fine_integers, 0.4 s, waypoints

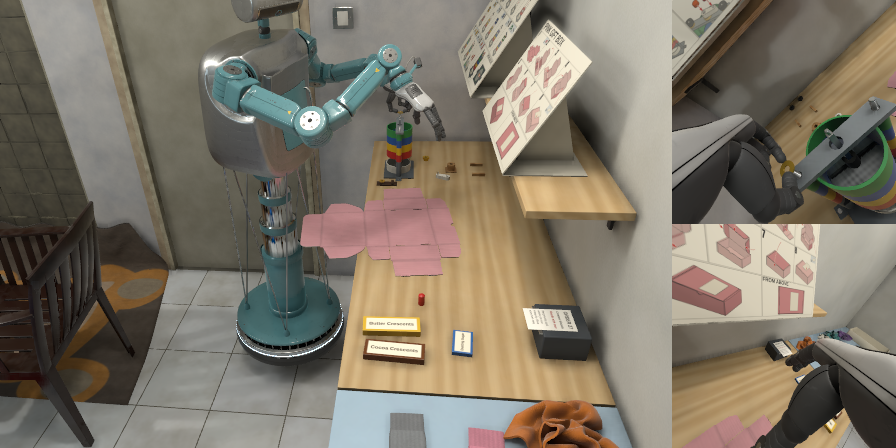R 612 -133 406, 22 21 -95, 72 -70 2, 96, tips 15 -17 120, 21 110 123, 4 111 122. L 361 445 218, 4 1 -100, -96 -26 -5, 8, tips 18 -30 107, 18 -62 109, 6 -45 64. Base. Camera 935 -1541 988, -35 78 -53, 92 38 -5
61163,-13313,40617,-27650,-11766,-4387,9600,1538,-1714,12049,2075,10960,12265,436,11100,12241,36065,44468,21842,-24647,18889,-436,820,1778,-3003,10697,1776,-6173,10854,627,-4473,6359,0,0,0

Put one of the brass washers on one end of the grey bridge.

61164,-13305,40625,-27649,-11766,-4387,9600,1542,-1730,12043,2110,11057,12097,442,11104,12236,36053,44466,21814,-24662,18869,-416,503,1678,-3104,10496,1875,-5772,10661,628,-4452,6659,-1,-1,-3
